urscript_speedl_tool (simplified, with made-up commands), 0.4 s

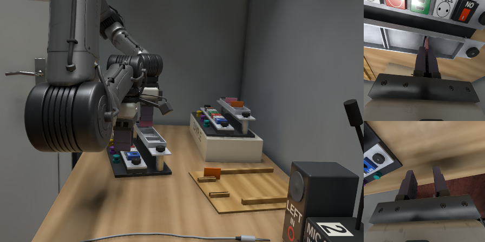R -127 237 810, 0 100 0, 2 0 -100, 34. L -105 240 1147, 0 100 0, -30 0 96, 2. Camera 362, 1 21 98, 100 -6 0

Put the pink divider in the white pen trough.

right: speedl(in_tool([0.000, 0.000, 0.000, 0.00, 0.00, 0.00]), a=5)
right: rq_move(162)
left: speedl(in_tool([-0.003, -0.001, 0.017, 0.00, 0.00, 0.02]), a=5)
left: rq_move(254)
